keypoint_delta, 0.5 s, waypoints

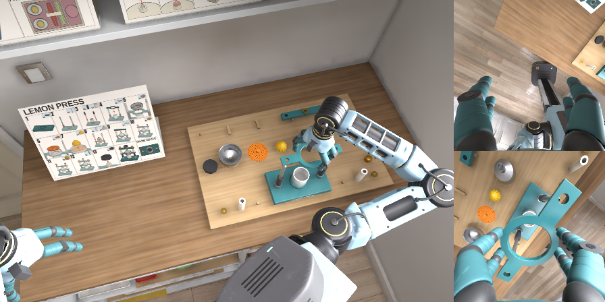R 263 937 476, 0 100 0, 73 0 -68, 78, tips 19 -47 131, 19 48 131, -19 48 132, -19 -48 132. L -347 661 104, 0 100 0, 72 0 69, 112, tips 19 66 131, 19 -66 131, -19 -66 131, -19 66 131. Base. Camera 2047, 0 89 46, 100 0 0

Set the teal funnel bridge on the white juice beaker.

R497556498511500489490500511t500514500i500475499m500476499r500525499 L500500500 B500500500
